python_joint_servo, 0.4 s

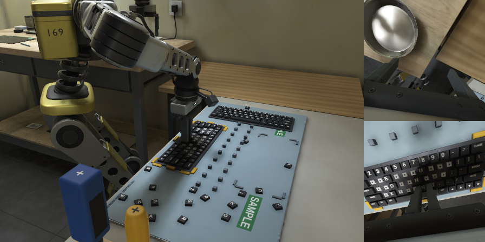R joints 88 90 -119 134 -112 69 -88, 256 -336 36, 0 0 -100, -70 -72 0, 12. L joints 125 87 -107 135 -75 101 -70, 279 316 235, 0 0 -100, 87 -50 0, 110. Torso joints 373. Base. Camera -4 -1070 452, 29 86 -43, 95 -32 0
right.servo_j([1.535, 1.579, -2.069, 2.340, -1.958, 1.198, -1.533])
right.gripper.move(0.012)
left.servo_j([2.180, 1.515, -1.862, 2.363, -1.317, 1.770, -1.221])
left.gripper.move(0.110)
torso.move(0.373)
base.move(0.000, 0.000, 0.000)

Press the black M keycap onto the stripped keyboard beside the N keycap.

right.servo_j([1.578, 1.885, -2.107, 2.420, -1.985, 1.232, -1.254])
right.gripper.move(0.018)
left.servo_j([2.182, 1.514, -1.859, 2.362, -1.313, 1.774, -1.221])
torso.move(0.372)
